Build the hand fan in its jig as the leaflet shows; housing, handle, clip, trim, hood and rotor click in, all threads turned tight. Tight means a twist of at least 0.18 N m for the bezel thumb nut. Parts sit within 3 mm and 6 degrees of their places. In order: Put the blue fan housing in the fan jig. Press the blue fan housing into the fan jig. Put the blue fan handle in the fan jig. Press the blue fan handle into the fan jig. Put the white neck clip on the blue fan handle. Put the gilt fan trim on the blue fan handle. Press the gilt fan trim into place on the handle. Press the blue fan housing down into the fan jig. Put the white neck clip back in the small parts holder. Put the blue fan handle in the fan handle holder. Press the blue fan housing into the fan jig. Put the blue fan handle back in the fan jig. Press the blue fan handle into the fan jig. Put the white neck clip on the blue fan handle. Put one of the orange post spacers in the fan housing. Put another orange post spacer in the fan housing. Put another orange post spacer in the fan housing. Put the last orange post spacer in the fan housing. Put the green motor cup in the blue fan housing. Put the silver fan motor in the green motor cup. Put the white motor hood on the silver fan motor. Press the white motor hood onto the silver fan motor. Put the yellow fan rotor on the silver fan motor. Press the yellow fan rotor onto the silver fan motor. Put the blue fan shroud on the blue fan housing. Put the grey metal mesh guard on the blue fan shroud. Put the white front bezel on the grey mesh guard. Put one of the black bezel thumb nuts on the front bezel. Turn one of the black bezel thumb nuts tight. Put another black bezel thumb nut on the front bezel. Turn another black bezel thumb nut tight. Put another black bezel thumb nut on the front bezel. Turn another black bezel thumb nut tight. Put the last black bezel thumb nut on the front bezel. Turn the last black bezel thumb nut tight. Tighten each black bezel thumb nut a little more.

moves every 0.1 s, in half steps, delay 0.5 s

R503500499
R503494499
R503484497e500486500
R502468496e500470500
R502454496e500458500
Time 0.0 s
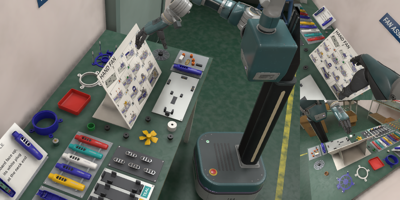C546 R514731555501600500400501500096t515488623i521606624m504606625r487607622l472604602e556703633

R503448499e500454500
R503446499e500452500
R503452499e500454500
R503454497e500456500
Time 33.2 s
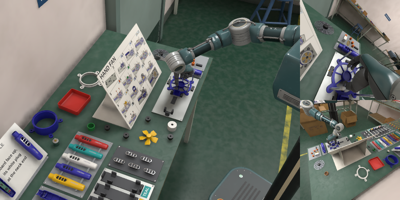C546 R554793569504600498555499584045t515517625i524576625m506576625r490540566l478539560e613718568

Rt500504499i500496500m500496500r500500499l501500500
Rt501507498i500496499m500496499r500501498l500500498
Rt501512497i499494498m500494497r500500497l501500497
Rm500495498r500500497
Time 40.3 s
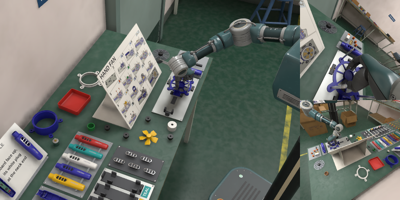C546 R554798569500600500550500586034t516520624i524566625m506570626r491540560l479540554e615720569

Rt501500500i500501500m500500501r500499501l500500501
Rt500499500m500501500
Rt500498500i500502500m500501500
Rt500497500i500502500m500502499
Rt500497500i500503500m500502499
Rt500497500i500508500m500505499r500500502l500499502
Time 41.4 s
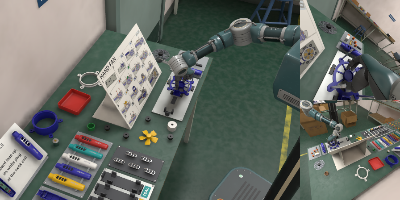C546 R554797569500600500550500587040t516517624i524569626m506574626r491540559l478541553e615719569

Rr499500502
Rr499500502l500500501
hold
R502484496r500501501
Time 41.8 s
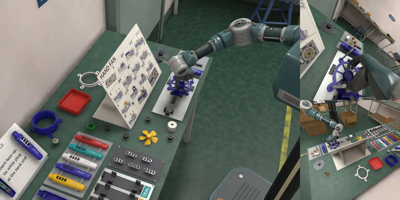C546 R554797569500600500550500587045t515517624i524576626m506577626r491539562l479539557e615719569

R502456496500498500500r500501501e500472515
R505428498500492500500
R511408500500484500500
R517414501500474500500
R521438502501468498500
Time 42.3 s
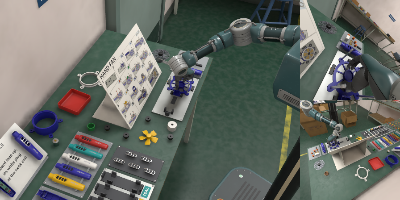C546 R554797569500600500550500587045t515517624i524576626m507577626r490539565l479539560e615719569

R523462501501464498500e530462537
R524472499500462500500
R524474499500462500500
R524476499501462498500
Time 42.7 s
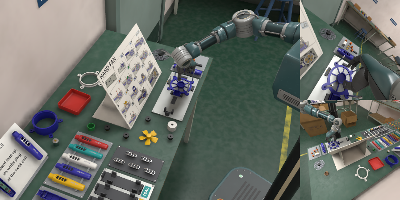C546 R555782569499600500543500590045t515517624i524576626m507577626r490540566l479539560e617712575

R522476499501462498500
R522476500500462500500
R523476501500462500500
R523474501500462500500e543470527
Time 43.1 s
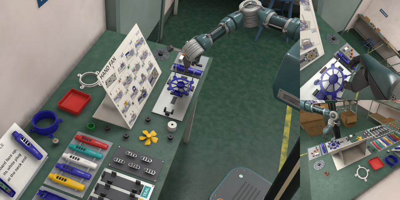C546 R560773569500600500518500598045t515517624i524576626m507577626r490540566l479539560e623704583

R524474499500462500500e544468525
R522474499500462500500
R520480500500466500500
R515482500500474500500
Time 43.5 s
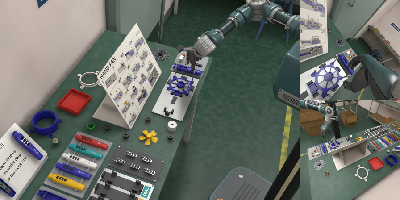C546 R565769570500600500491500600045t515517624i524576626m507577626r490540566l479539560e631699589

R512488498500482500500
R507492499500488500500
R505496498
R501496498500498500500
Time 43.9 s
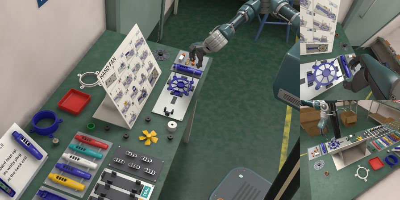C546 R570763570500600500464500593045t515517624i524576626m507577626r490540566l479539560e641693595

hold
hold
hold
B503497504
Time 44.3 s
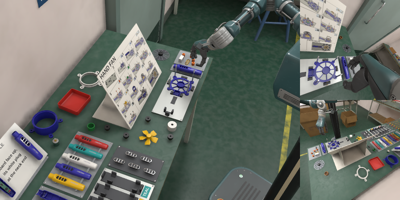C546 R572761570500600500453500588045t515517624i524576626m507577626r490540566l479539560e647691597

R502500496 B509489515
B519478531
B530468547
B538460558
B542455565
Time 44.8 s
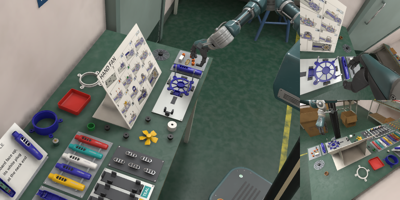C546 R572761570500600500452500588045t515517624i524576626m507577626r490540566l479539560e647690597

B543454566
B541457563
B536463555
B527471544
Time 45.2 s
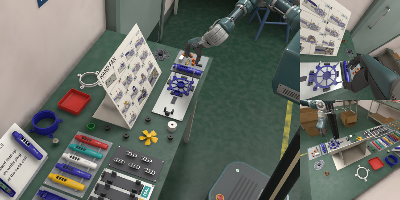C546 R563761574500600500444500583045t515517624i524576626m507577626r490540566l479539560e638691606

B517482529
B507493512
hold
hold
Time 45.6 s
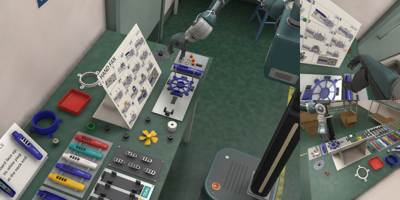C546 R544761581500600500430500571045t515517624i524576626m507577626r490540566l479539560e612691625

hold
hold
hold
hold
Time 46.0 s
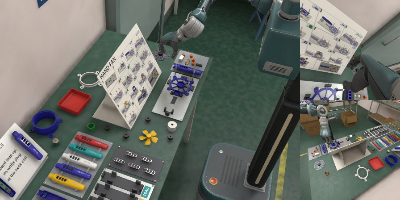C546 R537761581500600500425500566045t515517624i524576626m507577626r490540566l479539560e597690632

hold
hold
R506492500500490500500
R512486503500480500500
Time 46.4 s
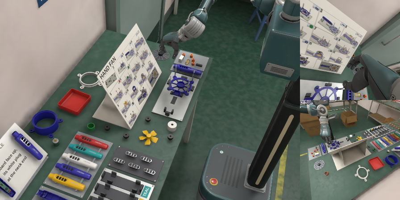C546 R537761581500600500425500566045t515517624i524576626m507577626r490540566l479539560e598690632

R518492508500472500500
R520506509500466500500
R523514507500462500500
R523516507502460501500e546500530
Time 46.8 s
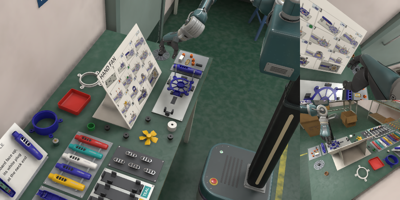C546 R537761581500600500425500566045t515517624i524576626m507577626r490540566l479539560e598690632

R523518507502460501500e546498526
R521516507500460500500e549498527
R522516509500460500500e550500525
R522518509500460500500e548500525
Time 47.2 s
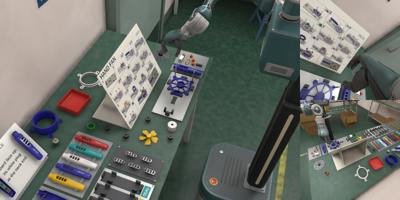C546 R541761583500600500412500548045t515517624i524576626m507577626r490540566l479539560e605689637

R522518509500462500500e545500521
R523518507500462500500
R523516507500462500500
R522516509500462500500
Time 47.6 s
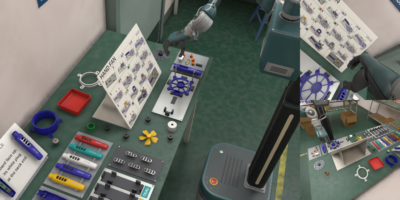C546 R545764585500600500402500521045t515517624i524576626m507577626r490540566l479539560e614689643

R522516509500460500500
R522516509500460500500
R522518509501462498500
R523518507501462498500e518498503
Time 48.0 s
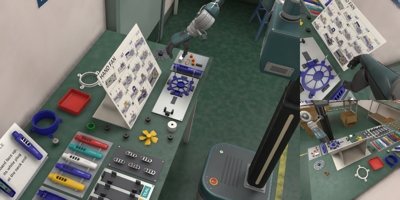C546 R550768587500600500400500493045t515517624i524576626m507577626r490540566l479539560e624689647

R523518507500460500500e522508505
R523518507500460500500
R522514509500460500500e517512505
R521516507500460500500e517522505
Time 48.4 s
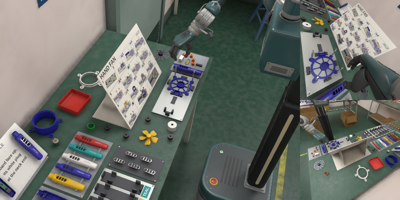C546 R554772589499600500406500465045t515517624i524576626m507577626r490540566l479539560e630687649

R525518508500460500500
R523518507502460501500
R524516506500460500500
R522518505500460500500
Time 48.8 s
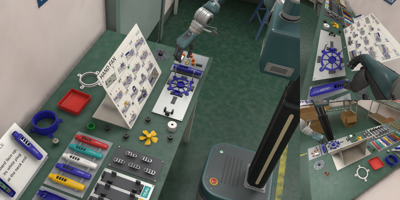C546 R558775591500600500419500441045t515517624i524576626m507577626r490540566l479539560e634686649

R519520506500464500500
R517522505500468500500
R512522503500480500500
R506520500502490501500
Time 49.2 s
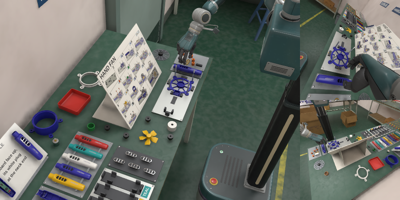C546 R563779594500600500439500421045t515517624i524576626m507577626r490540566l479539560e636690650

R503512497
hold
hold
hold
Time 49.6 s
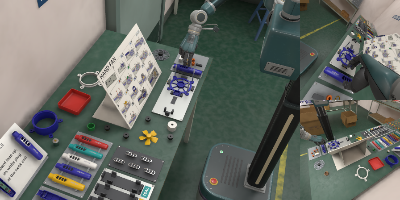C546 R567784595500600500459500409045t515517624i524576626m507577626r490540566l479539560e637695650

hold
hold
hold
hold
hold
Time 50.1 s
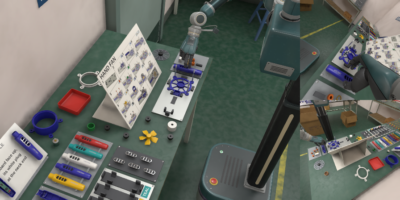C546 R567786595500600500461500408045t515517624i524576626m507577626r490540566l479539560e636696650

R502522494499496497500
R502546494
R504552495e477522493
R503540497500498500500e487518495
R501528498e491514496
R501518498e499514497
R501508498e498504499
Re500502500
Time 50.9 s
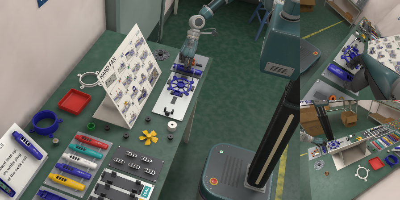C546 R567792595501600500463500407045t515517624i524576626m507577626r490540566l479539560e634699649

R502500496
hold
hold
hold
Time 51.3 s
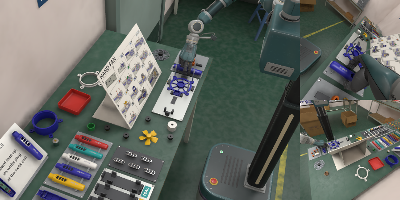C546 R567797595501600500464500407045t515517624i524576626m507577626r490540566l479539560e632702648

Rt500505500i500494500m500494500
hold
Rt500505500i500494500m500494500
Rt500504500i500494500m500494500
Rt500504500i500494500m500494500
Rt500504500i500494500m500494500
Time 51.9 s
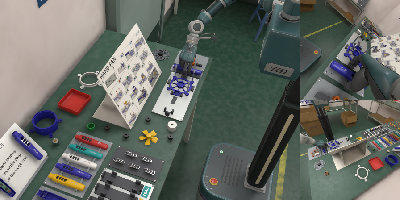C546 R568798595501600500464500407044t515517624i524576626m507577626r490540566l479539560e632702648

Rt500500499i500499500
Rt501513497i499494498m499494497r500500499l500500499
Rt502526492i498488496m499489495r500500497l501500497
Rt503535487i498484494m499485493
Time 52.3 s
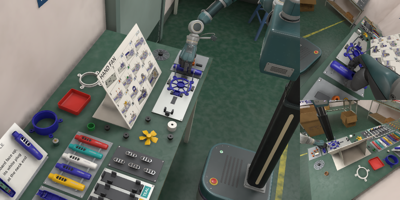C546 R568798595501600500464500407030t515523625i524568626m507568626r490540566l479539560e632702648

R501488498r500500497l501501497
R501472498i497483494m499484493r500500497l501500497
R501446498l500500498
R502422496r500500497l500500498
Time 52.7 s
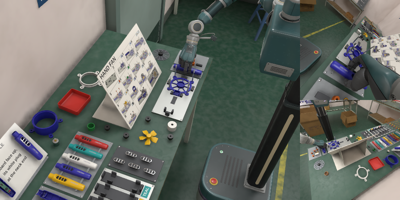C546 R568798595501600500464500407026t515524624i524565625m506565625r490540565l479539559e632702648

R498406490502506501500e525458508
R492404477500514500500r500501497l500501498e518450508
R487424464500524500500e503456503
R484458454501532498500e487474499
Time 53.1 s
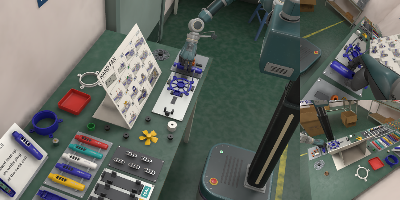C546 R567794595501600500464500407024t515526624i523565625m506565625r490540561l479539555e632701648

R482482449501538498500r500501499l500501498e474484494
R481496447501538498500e468494493
R481498447500540500500e468506493
R480498444500540500500r499501499l500501500e464512492
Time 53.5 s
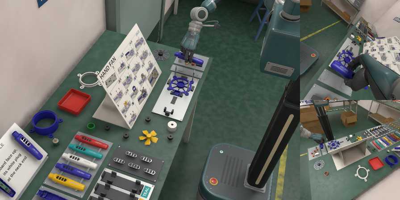C546 R566776592500600500458500409024t515526624i523565625m505565625r490540558l479540553e637692650

R480498444500540500500
R479500446500538500500
R479498446500540500500
R479498446500540500500
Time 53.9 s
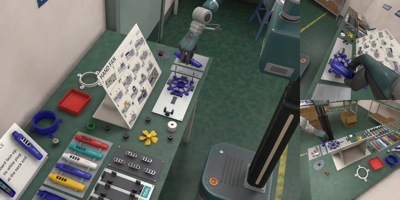C546 R562772583502600500436501423024t515526624i523565625m505565625r490541557l478541551e632688649

R479498446501540503500
R480498448501540503500
R481498447500538500500e440532462
R481498447500538500500e436528456
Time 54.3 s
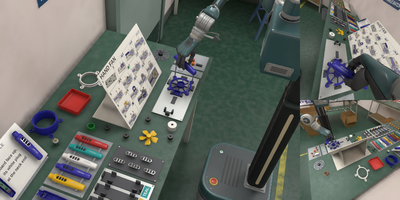C546 R558772572502600500418502443024t515526624i523565625m505565625r490542556l478542551e624692647

R479498446500538500500t502532488r500501499e435530449
R481500447500540500500e436532445
R481498447500538500500
R481498447503538499500
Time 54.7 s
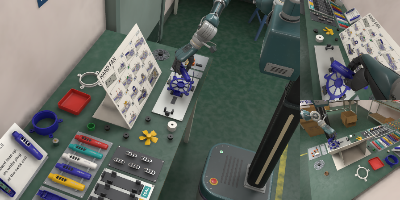C546 R553772561502600500405502469024t515526624i523565625m505565625r490542556l478542551e614701642

R479500446503538499500
R479506446502538501500
R482524451500536500500
R486554457500532500500e471542434
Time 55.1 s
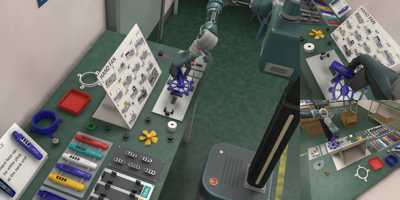C546 R549772551502600499400502496024t514526624i523565625m505565625r490543556l478542551e600707631

R492572468500522500500
R496568483502510501500
R500552496
R501534498
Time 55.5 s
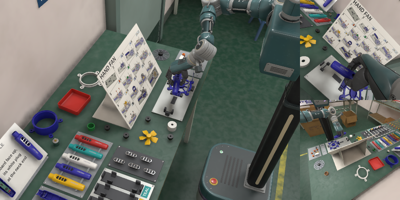C546 R544773540502600499403503523024t514526624i523565625m505565625r490543556l478542551e588714617

R501520498500500500500
hold
hold
hold
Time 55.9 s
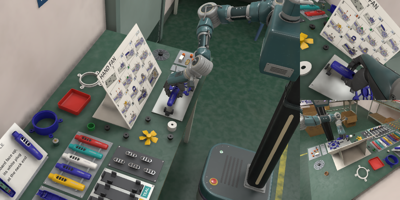C546 R542786535503600499407503536024t514526624i523565625m505565625r490543556l478542551e584723606

hold
hold
R499506497498500504500
R498514499498500506500
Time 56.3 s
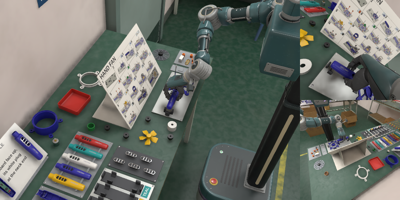C546 R542790535503600499407503536024t514526624i523565625m505565625r490543556l478542551e585726605

R498518499
R499518497
R500518496e500502496
R502518496
R501516498
R503514499
hold
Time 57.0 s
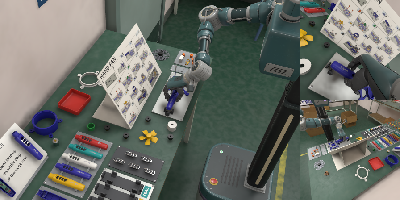C546 R542792535501600498407501536024t514526624i523565625m505565625r490543556l478542551e586727606

R501502498
hold
hold
hold
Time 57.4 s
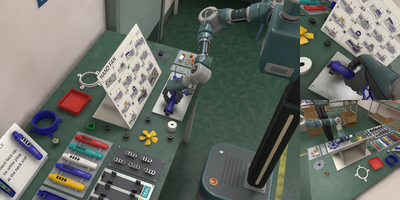C546 R542796535501600498407501536024t514526624i523565625m505565625r490543556l478542551e587728605

Rt501517496i500491498m501492497
Rt501500500i500499500m500499500
Rt500499500i500501500m500501500
Rt500499500i499502500m499502500
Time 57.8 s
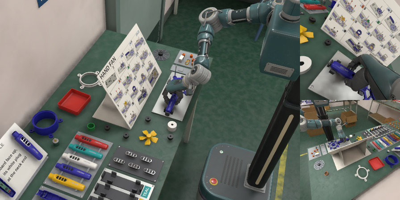C546 R542797535500600498407501536024t514526624i523565625m505565625r490543556l478542551e587728605

Rt500499500i499502500m500502500
Rt500498500i500503500m500502500
Rt501493500i500508500m500508500r500499504l501498502
Rt501495500i501507500m501507500l500499503
Ri501505500r500498507l501498505
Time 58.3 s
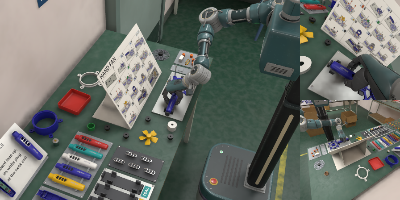C546 R542797535501600498407501536028t514523624i523566626m505566626r490543556l478542551e587728605

Rl500499504
R501492498r500500504
R501478498t500501500r500500502l500500502
R501468498r500500502
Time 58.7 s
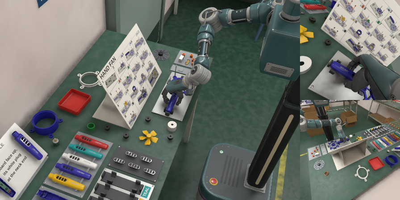C546 R542797535501600498407501536038t514519624i523572626m505572626r490542558l478541552e587728605

R501468498l501500502
R501474498r500500502
R501482498
R502490496
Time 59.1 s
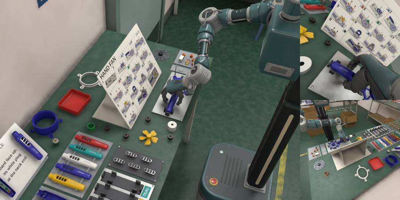C546 R542796535501600498407501536043t515517624i524575626m506575626r490541564l478540557e587728605

hold
hold
hold
Rt500506500i500494500m500494500
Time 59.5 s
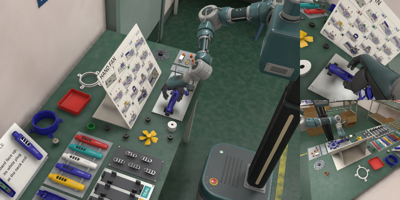C546 R542790535501600498407501536042t515518624i524575626m506575626r490541566l479539559e586726606

Rt500511500i500488500m500488500
Rt500512500i500487500m500487500
Rt500510500i500494500m500494500
Rt500503500i500496500m500496500
Ri500499500
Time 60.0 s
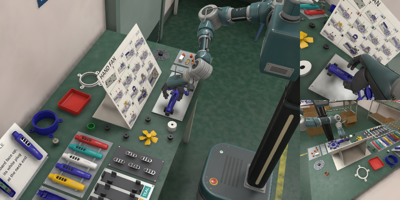C546 R542789535501600498407501536041t515519624i524575626m506575626r490541566l479539559e586726606

Rt501506498i499494499m500494498r500500499
Rt500502500i500499500m500499500r500499500
R502504496t501507498i500496498m500497498r500500499e495496496
R501510492502500501500t500498501i501502500m500502500r500500501
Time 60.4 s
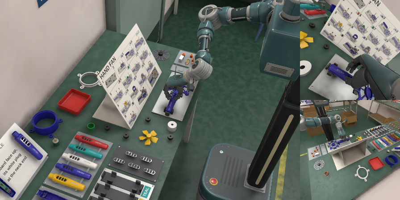C546 R542789535501600498407501536016t515532624i524563626m506563626r490541566l479539559e586726606

R500516489r500500501
R501516492502500501500t499497501m500502501r500500501
R502516496r500500499
R503522497r500500499
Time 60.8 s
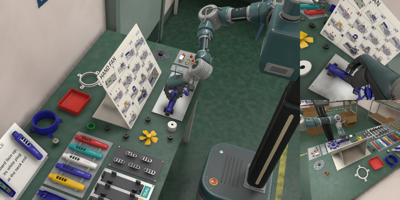C546 R542789535501600498407501536009t515535624i523559625m506559625r490540566l479539559e586726606

R503526497m500503503
R506528496m501504504
R506530496t500503500m501506504
Rt501508498i499497499m500503502r500500499l500500499
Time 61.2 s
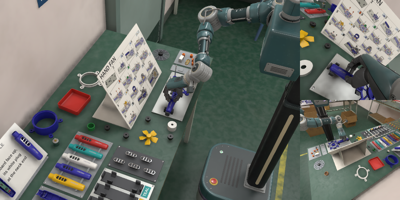C546 R541791534500600499407500536011t515534624i524560625m506558623r490540567l479540559e585726604

Rr500500497l500500498
hold
hold
R505520498r500501499l501500499
